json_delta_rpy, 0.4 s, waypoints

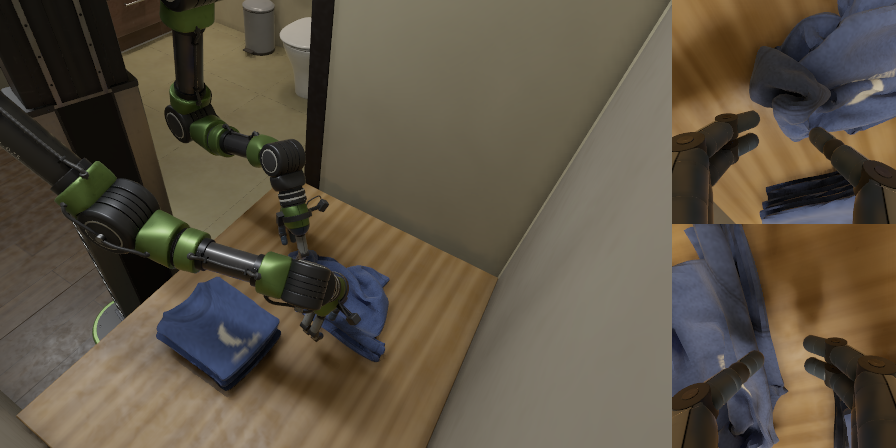R 580 159 62, 0 0 -100, 9 -100 0, 36, tips 0 -27 146, 12 26 147, -12 26 146. L 395 225 97, 0 0 -100, 96 -29 0, 46, tips 0 32 146, 12 -31 147, -12 -31 146. Base. Camera 895 -209 903, -45 52 -73, 68 72 9

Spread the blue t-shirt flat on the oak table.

{"right": {"position": {"x": -3.6, "y": -3.9, "z": -9.6}, "rotation": {"roll": 0.0, "pitch": 0.1, "yaw": 0.5}, "thumb": {"thumb_x": 0.0, "thumb_y": -0.3, "thumb_z": 0.1}, "index": {"index_x": 0.0, "index_y": 0.4, "index_z": 0.1}, "middle": {"middle_x": 0.0, "middle_y": 0.4, "middle_z": 0.1}}, "left": {"position": {"x": -1.6, "y": -2.3, "z": -11.4}, "rotation": {"roll": -1.2, "pitch": -4.8, "yaw": 2.2}, "grip": 0.32, "thumb": {"thumb_x": 0.0, "thumb_y": -2.1, "thumb_z": 0.0}, "index": {"index_x": 0.0, "index_y": 2.0, "index_z": 0.0}, "middle": {"middle_x": 0.0, "middle_y": 2.0, "middle_z": 0.0}}}
